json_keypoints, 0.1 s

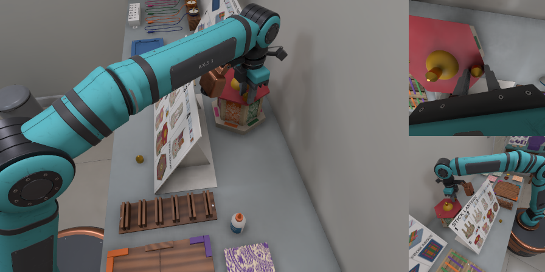R 413 737 165, 0 0 -100, 77 -63 0, 32. Base. Camera 523 168 700, -25 56 -79, 92 39 -2
{"arm": {"points": [413.1, 737.4, 285.5, 392.5, 753.9, 165.5, 432.9, 720.9, 165.4]}, "base": [0.0, 0.0, 0.000]}

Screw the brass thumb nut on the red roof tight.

{"arm": {"points": [413.6, 737.9, 285.8, 399.4, 749.6, 165.9, 426.8, 726.0, 165.8]}, "base": [0.0, -0.2, 0.000]}
